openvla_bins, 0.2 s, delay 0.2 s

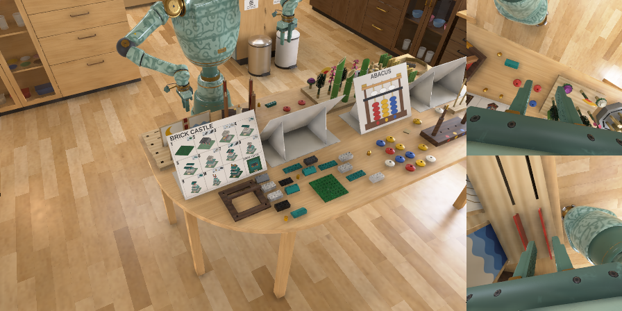R -253 -259 1860, 3 72 69, -48 -60 64, 28. L 293 -640 1937, 2 72 69, 80 -42 42, 40. Base. Camera 1209, -2 -72 -69

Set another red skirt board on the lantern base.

130 140 142 128 128 128 64 128 128 128 128 128 128 94 128 128 128
